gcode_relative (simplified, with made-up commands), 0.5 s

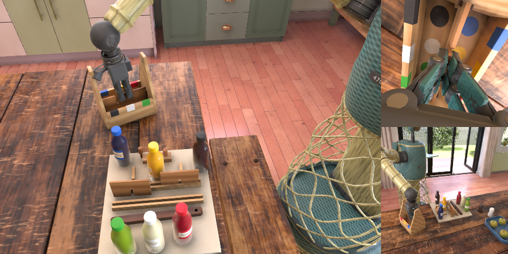R 841 -430 78, -9 -1 -100, 8 -100 0, 4. Camera 941 412 741, -27 -65 -71, -92 39 0

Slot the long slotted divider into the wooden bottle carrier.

G91 G1 X-0.7 Y-0.1 Z-1.1 A-0.1 B0.3 C0.1 S15.2
